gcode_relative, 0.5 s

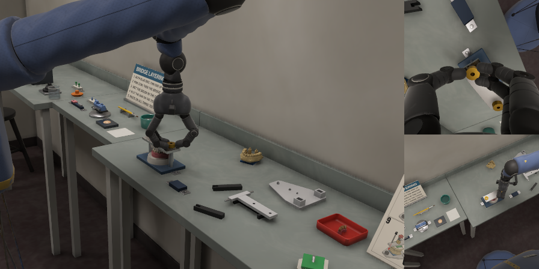R 623 -160 897, 0 0 -100, -83 55 -1, 17, tips 0 -21 158, 15 19 159, -15 18 159. Camera -23 -1301 1413, 52 78 -34, 84 -54 4

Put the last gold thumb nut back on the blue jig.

G91 G1 X-2.1 Y-1.3 Z-0.1 A0.6 B-0.2 C-51.0 S1.9
M100 (thumb) 0.0 1.3 -1.4
